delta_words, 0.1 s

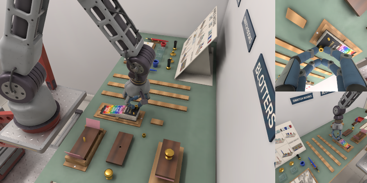R -11 583 621, -9 96 26, -94 1 -35, 11, tips 19 -13 146, 18 14 147, -18 7 144, -18 -7 144. Base. Camera 1498, 0 65 76, 100 0 0

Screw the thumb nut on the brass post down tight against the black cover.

R left 6 up 3 near 3 ccw 21 close 1t500499499i500499499m500500499r500500499 B500500500
